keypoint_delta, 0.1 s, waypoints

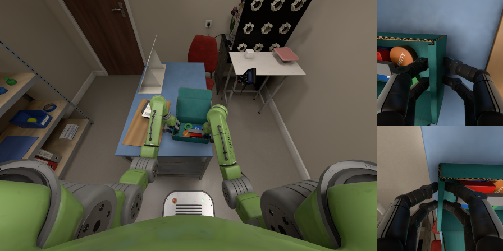R 125 679 373, 1 98 17, -100 0 7, 2, tips 18 -7 145, 18 11 146, -18 9 145, -18 -10 146. L -92 708 418, 23 97 -3, -96 23 14, 3, tips 19 10 143, 18 -9 144, -18 -9 144, -18 10 143. Base. Head 0 57. Camera 1581, 0 84 54, 100 0 0

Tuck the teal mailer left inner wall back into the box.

R499502500497500500506500500t499531478i501456467m501460470r501542470 L528503496451501507443511508t500479488i500536474m500536474r500465478 B500500500 E498500
